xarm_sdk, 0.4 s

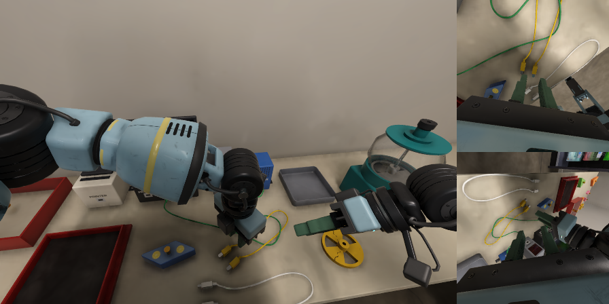R 328 -182 208, 22 69 -69, -28 72 63, 33. L 373 -53 121, 0 0 -100, -83 -55 0, 25. Base. Camera 151 -9 558, 78 -8 -62, -10 -99 0
right.set_servo_cartesian([328.3, -182.2, 208.3, 137.3, 20.7, -176.5])
right.set_gripper_position(255)
left.set_servo_cartesian([373.1, -53.1, 121.5, 179.8, 0.2, -56.6])
left.set_gripper_position(190)
base.move(0.0, 0.0, 0.0)

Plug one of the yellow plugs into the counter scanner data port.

right.set_servo_cartesian([328.4, -182.7, 208.3, 137.3, 20.7, -176.5])
left.set_servo_cartesian([373.3, -53.3, 121.4, 179.8, 0.2, -56.6])
base.move(0.2, 39.6, -0.1)
